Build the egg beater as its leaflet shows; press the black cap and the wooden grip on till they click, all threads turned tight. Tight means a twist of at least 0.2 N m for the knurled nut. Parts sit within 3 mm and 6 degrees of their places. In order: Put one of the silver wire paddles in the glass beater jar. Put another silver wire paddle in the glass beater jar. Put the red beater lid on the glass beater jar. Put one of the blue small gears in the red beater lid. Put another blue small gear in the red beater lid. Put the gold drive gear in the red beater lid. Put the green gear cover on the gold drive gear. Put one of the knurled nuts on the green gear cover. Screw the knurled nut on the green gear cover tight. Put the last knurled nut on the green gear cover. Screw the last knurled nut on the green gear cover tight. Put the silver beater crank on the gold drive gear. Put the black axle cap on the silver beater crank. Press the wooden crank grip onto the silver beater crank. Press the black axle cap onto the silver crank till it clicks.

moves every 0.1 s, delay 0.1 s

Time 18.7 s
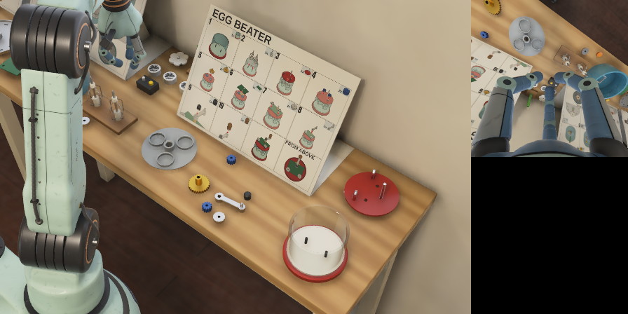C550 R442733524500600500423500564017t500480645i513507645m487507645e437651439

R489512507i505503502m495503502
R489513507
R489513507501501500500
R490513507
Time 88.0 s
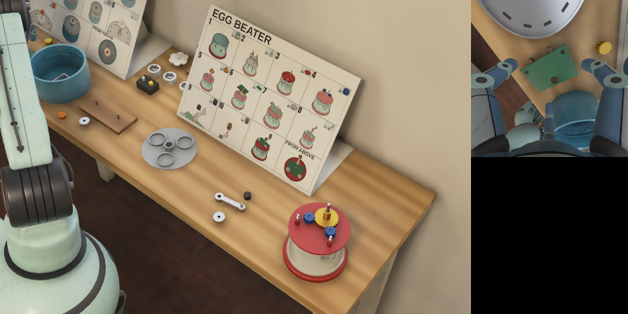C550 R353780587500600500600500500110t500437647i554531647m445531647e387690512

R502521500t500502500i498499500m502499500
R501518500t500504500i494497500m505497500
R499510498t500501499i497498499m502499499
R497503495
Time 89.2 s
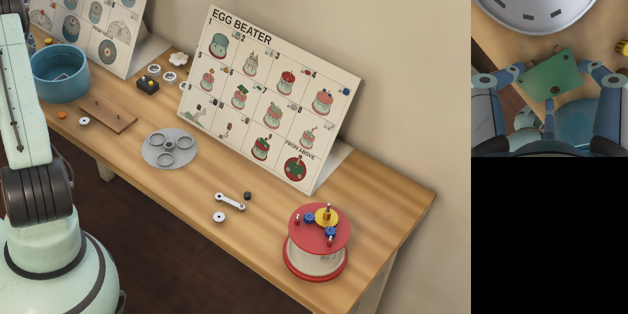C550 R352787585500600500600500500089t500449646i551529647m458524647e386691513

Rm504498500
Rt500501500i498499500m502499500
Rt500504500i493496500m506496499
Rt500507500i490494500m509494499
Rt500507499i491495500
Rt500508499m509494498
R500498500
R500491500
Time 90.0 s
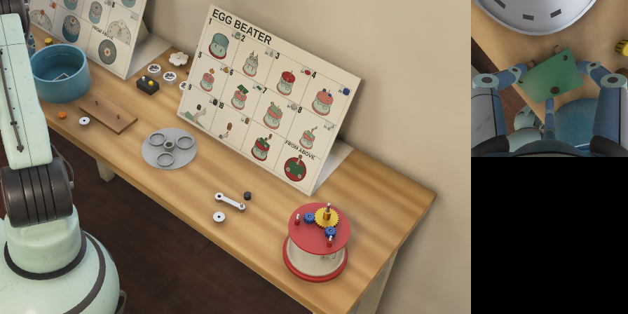C550 R352787585500600500600500500084t500451647i549528647m461523647e386691513

R500481499i492495500
R503468497
R507457495500498500500
R513453490500495500500
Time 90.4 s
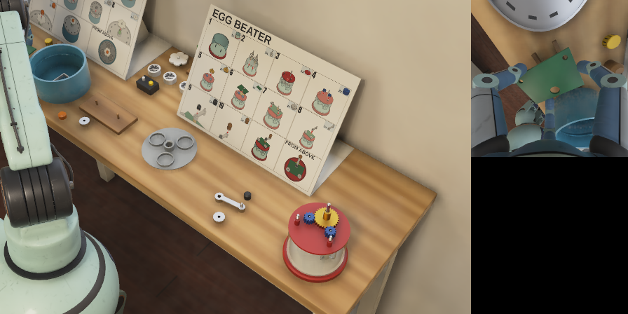C550 R353774583500600501600500501084t500451647i549528647m461523646e388684509

R519453485500493500500m508493499
R525457481499492500500
R529461478499491500500
R532466476499491500500
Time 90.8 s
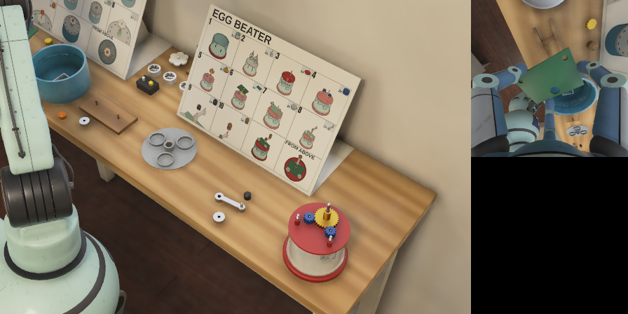C550 R362757577500600501599500511084t500451647i548528647m461523647e394674501

R535470474500492500500
R537474472500492500500
R539476470499491499500
R539479470499491499500
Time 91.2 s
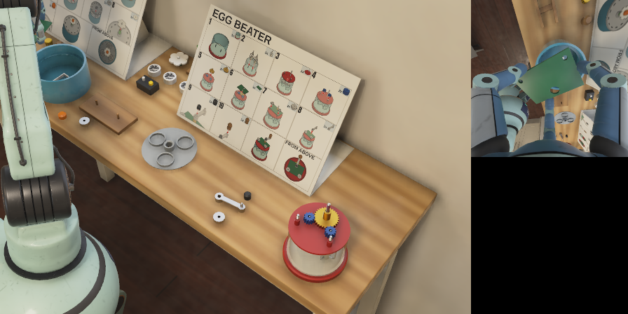C550 R380743563500600501596500526084t500451647i548528647m461523647e407658483

R539482470499491500500
R541484468499491500500
R542486468499492499500
R542488468499492499500i492496499m508492498
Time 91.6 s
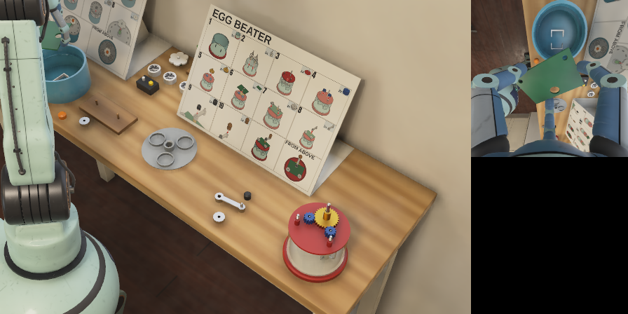C550 R396736551499600501593500538084t500451647i548528647m461523647e414652471

R542489468499491499500
R542490468500491499500
R542492468500491499500
R543493467499491499500
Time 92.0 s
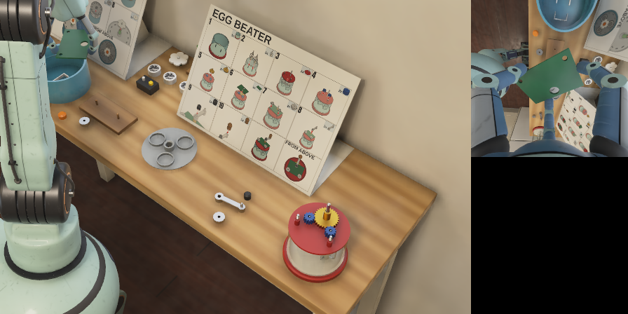C550 R416731535499600502586500551084t500451647i547528646m460522646e419647451

R542493468499492500500
R543494468499492500500
R544496467499491499500
R543497467499491499500
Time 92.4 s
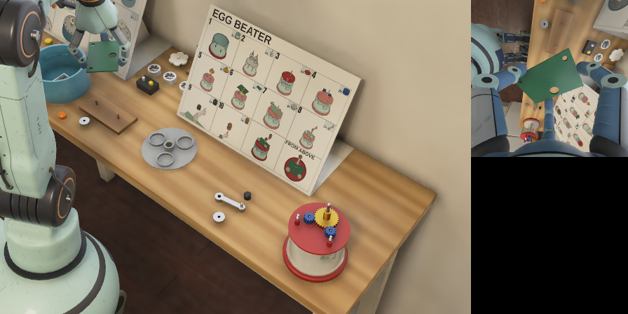C550 R433729523499600502579500561084t500451647i547528646m460522646e418646441

R542497468500492499500
R543498468500492499500i494495500
R544499467499491499500
R544500467499491498500
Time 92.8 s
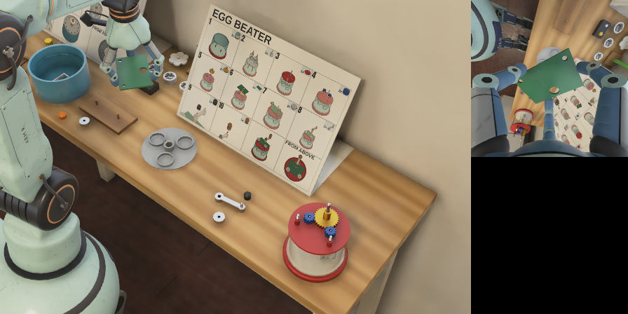C550 R454728507498600502569500572084t500451647i548528646m460522646e411646434

R543500467499491498500
R543500466499491499500
R544501467499492499500
R545503467499492499500
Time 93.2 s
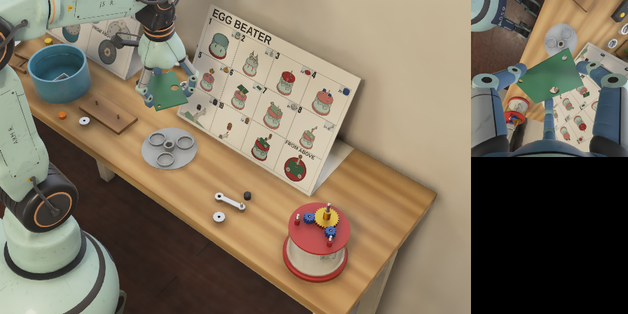C550 R470728495499600502560499580084t500451647i548527646m460522646e408646436

R544503467499491499500
R543503467499491499500
R543504466499492499500
R544505467499492499500
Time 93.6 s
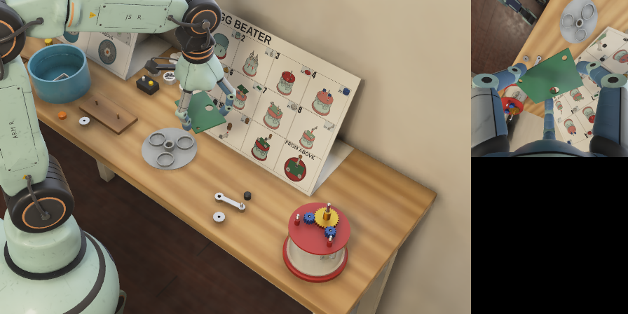C550 R489729480499600502549499587084t500451647i548527646m460522646e412646444

R544506467499491499500
R544507466499491499500
R543507466499491499500
R543508467499491499500
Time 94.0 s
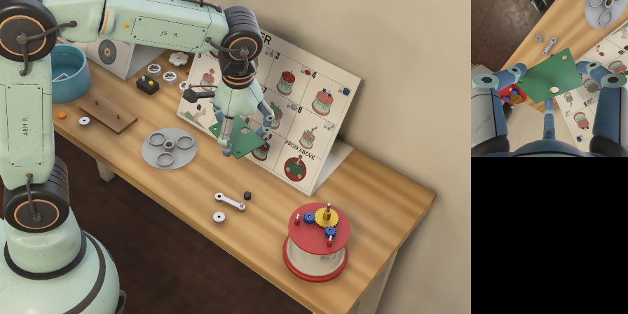C550 R510732464499600502535499594084t500451647i548527646m460522646e428648449

R543509467500492499500i495496500m509494499
R543510467500492499500
R543512467499492499500
R543513467499492499500
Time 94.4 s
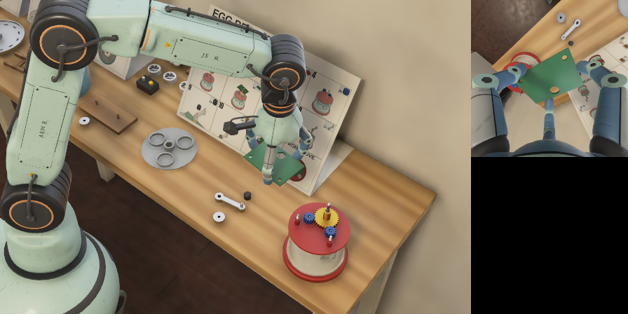C550 R529736450499600502523498597084t500451647i548527646m461522647e445653448

R542515468500493499500
R539518470
R534520474
R523519482499500499500
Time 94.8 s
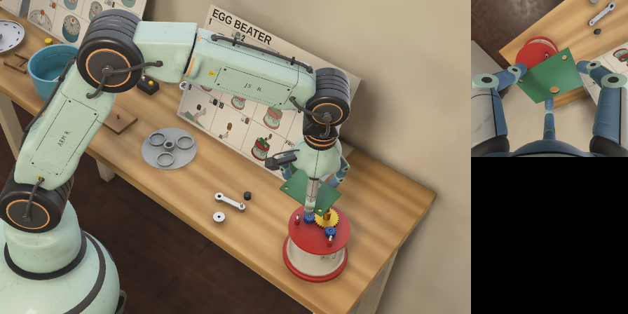C550 R545743438499600502517498599084t500451647i548527646m461522647e462662443

R511517491
R504510497
Rm509492498
hold
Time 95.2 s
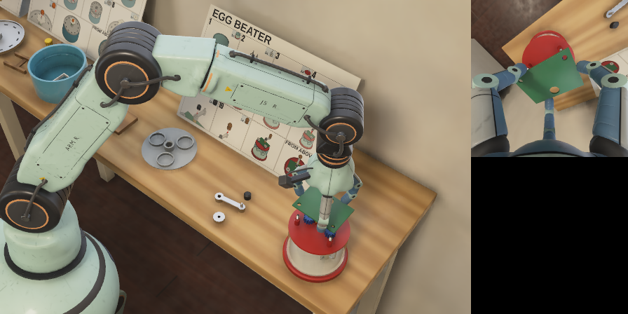C550 R548748436499600502517498599084t500451647i548527646m461522647e465664442

hold
Ri494497500m508493498
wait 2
R500503501498500502500
R501506502495500503500
R502508503494500504500
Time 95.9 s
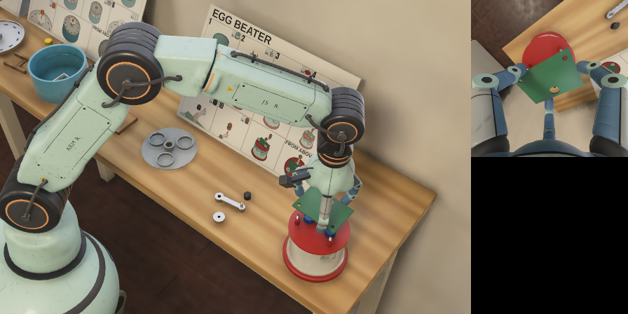C550 R548749436498600499517501599084t500451647i548528646m461522646e466664443

R501510502494500504500
R501511501495500504500
R501508501496500503500
R500506501498500502500
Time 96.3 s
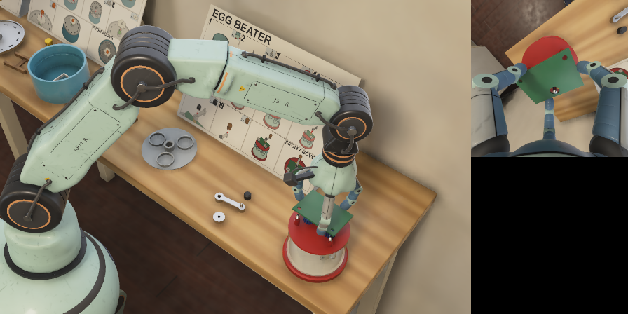C550 R549753436492599491516510598084t500451647i548528646m460522646e470668445

R500504501
hold
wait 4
R499500500
R499501500499500501500
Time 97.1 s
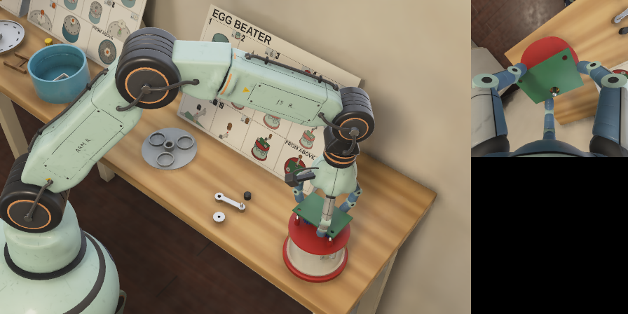C550 R549754437491599490516511598084t500451647i548528646m460522646e471669445

R500502500
R500502499
R499501499
R499501499
